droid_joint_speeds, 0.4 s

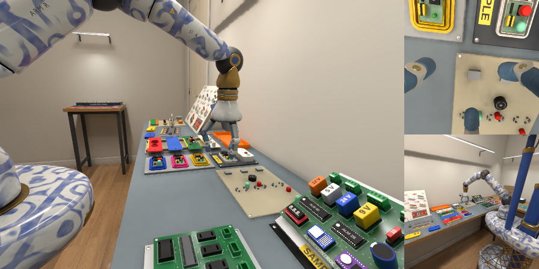R joints -33 41 -25 83 19 60 26, 575 153 78, 0 1 -100, 92 -39 0, 69, tips 0 -50 147, 34 20 147, -34 20 147. Torso joints 520. Base. Camera 378 -347 265, 23 94 -26, 97 -24 2

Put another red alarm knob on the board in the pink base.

[0.08, 0.05, 0.00, -0.09, -0.02, 0.03, -0.09, 0.75, 0.000, 0.038, 0.000, -0.030, -0.017, 0.000, 0.030, -0.017, 0.000, 0.000, 0.000, 0.000, 0.000]
